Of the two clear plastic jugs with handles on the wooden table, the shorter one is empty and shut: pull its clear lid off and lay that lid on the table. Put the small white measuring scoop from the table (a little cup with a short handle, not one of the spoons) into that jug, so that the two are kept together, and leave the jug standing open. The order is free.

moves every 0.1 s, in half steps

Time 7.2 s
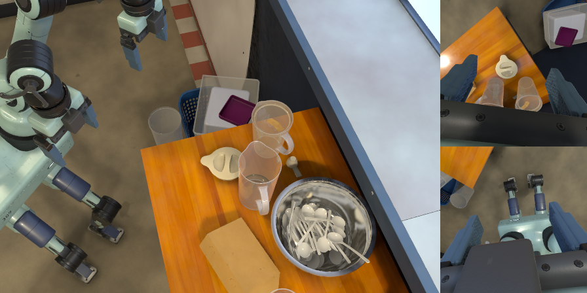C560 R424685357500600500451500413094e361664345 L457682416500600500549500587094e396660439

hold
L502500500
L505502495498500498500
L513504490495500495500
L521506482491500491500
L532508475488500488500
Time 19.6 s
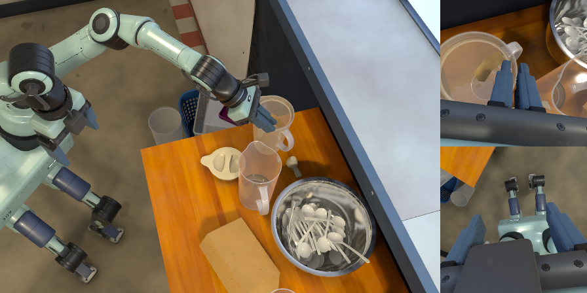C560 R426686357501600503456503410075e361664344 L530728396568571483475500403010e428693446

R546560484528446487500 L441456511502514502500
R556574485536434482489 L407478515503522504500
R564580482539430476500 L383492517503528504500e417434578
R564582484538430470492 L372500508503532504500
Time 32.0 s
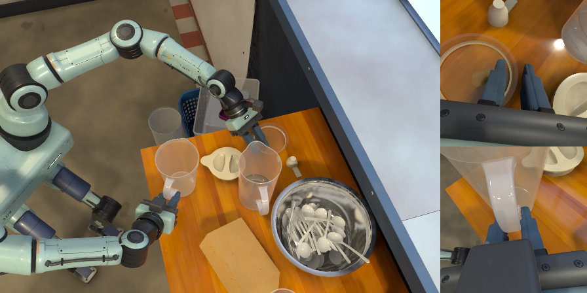C560 R465761362527554580595498470022e379707308 L528773404552567447430498428024e431723467

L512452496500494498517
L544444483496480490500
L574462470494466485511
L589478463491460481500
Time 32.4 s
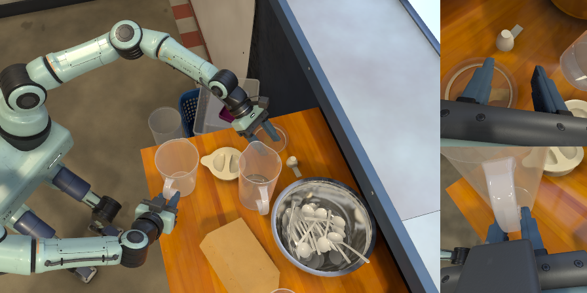C560 R465761362527554580595498470022e379707308 L536765400562563453440499420052e432718462

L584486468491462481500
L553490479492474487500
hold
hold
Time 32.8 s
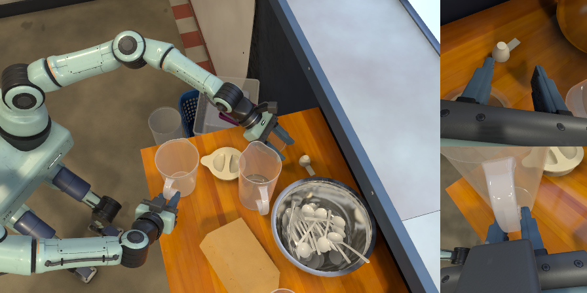C560 R465761362527554580595498470022e379707308 L545763397572556460452499412052e436717452

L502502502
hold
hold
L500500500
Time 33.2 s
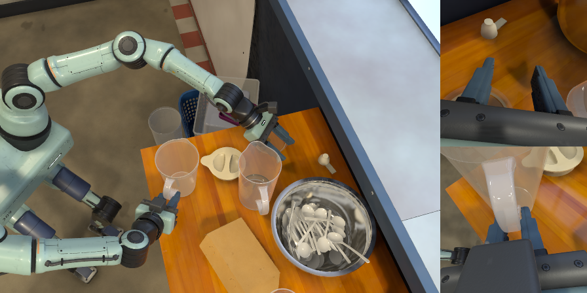C560 R465761362527554580595498470022e379707308 L545764397572556460452500412052e436717451

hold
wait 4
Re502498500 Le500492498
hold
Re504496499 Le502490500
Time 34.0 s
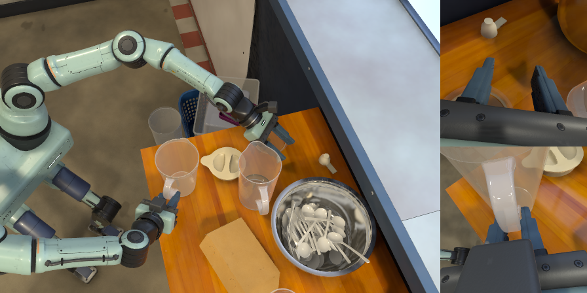C560 R465761362527554580595498470022e379706308 L545764397573556460452500412052e436717451

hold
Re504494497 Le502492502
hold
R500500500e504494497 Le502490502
